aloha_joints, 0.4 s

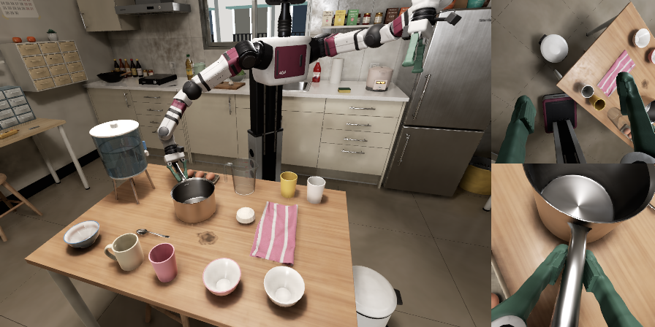R joints -30 58 48 146 -46 77, 135 -598 95, 65 6 -76, 8 -100 -1, 13. L joints 93 22 32 -147 108 -152, 618 95 563, 23 -24 -94, 22 -93 29, 100. Torso joints 888. Camera 1087 -750 687, -77 39 -50, 47 88 -3
[1.615, 0.378, 0.558, -2.564, 1.893, -2.658, 1.00, -0.528, 1.016, 0.838, 2.550, -0.795, 1.337, 0.13, 0.888]

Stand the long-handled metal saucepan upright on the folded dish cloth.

[1.610, 0.381, 0.568, -2.560, 1.897, -2.657, 1.00, -0.690, 1.122, 1.057, 2.675, -0.689, 1.373, 0.00, 0.888]
